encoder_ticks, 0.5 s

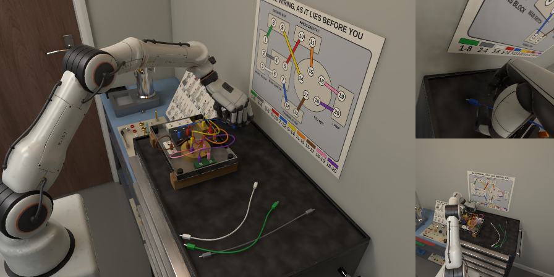R joints -29 42 69 -64 79 72, 749 231 31, 2 -3 -100, 66 -75 3, 9, tips 25 45 155, 25 89 157, 9 62 105, -14 57 94, -31 56 85. Torso joints 527. Base. Camera 238 -651 740, 34 72 -60, 91 -42 0
1716,2522,2831,1315,2948,2866,9,25,45,155,25,89,157,9,62,105,-14,57,94,-31,56,85,527,0,0,2048

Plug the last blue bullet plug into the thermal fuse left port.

1714,2563,2793,1310,2960,2879,5,25,47,154,25,86,156,9,62,105,-14,58,93,-30,56,85,527,0,0,2048
